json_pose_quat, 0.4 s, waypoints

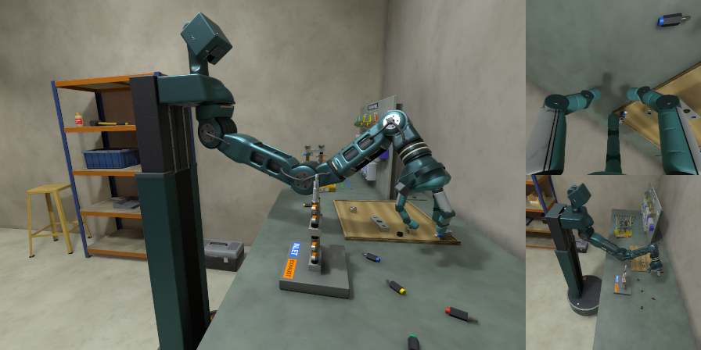R 674 -190 100, 24 6 -97, -27 96 -1, 45, tips 0 -31 152, 27 16 153, -27 15 153. Base. Camera 410 -810 342, -21 96 -20, 98 21 -3
{"arm": {"position": [0.674, -0.190, 0.100], "rotation": [0.124, -0.138, 0.983, 0.012], "gripper": 0.045, "thumb": [0.000, -0.031, 0.152], "index": [0.027, 0.016, 0.153], "middle": [-0.027, 0.015, 0.153]}, "base": [0.000, 0.000, 0.000]}

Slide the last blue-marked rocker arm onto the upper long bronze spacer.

{"arm": {"position": [0.733, -0.107, 0.126], "rotation": [0.148, -0.251, 0.956, 0.020], "gripper": 0.046, "thumb": [0.000, -0.031, 0.153]}}
